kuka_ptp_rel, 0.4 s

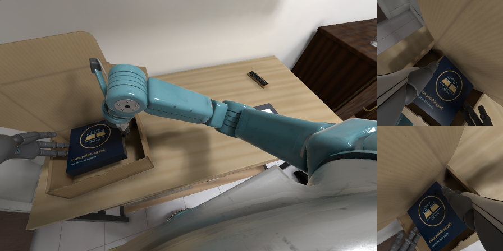R joints 56 6 -56 111 41 -92 164, 444 118 187, 17 91 -37, 26 -40 -88, 30, tips 56 104 75, 27 144 96, 4 154 100. L joints 36 50 -21 123 78 -85 128, 447 169 185, 7 -93 -37, -30 -37 88, 30, tips 55 -104 74, 27 -143 97, 4 -154 101. Torso joints 291. Base. Camera 139 -30 534, 50 -24 -83, -42 -91 0

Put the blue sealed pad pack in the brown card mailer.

R: PTP_REL {A1 -5.06, A2 2.56, A3 -4.13, A4 -3.84, A5 -4.13, A6 8.99, A7 -2.57}
R: GRIP(26.6)
R: SET_index({index_x -0.4, index_y -0.8, index_z 1.5})
R: SET_middle({middle_x 0.2, middle_y -1.2, middle_z 3.0})
L: PTP_REL {A1 -6.91, A2 -1.47, A3 -2.38, A4 -4.09, A5 -5.48, A6 6.89, A7 -6.15}
L: GRIP(26.1)
L: SET_index({index_x 0.2, index_y -0.5, index_z -1.4})
L: SET_middle({middle_x 0.3, middle_y 0.9, middle_z 0.7})
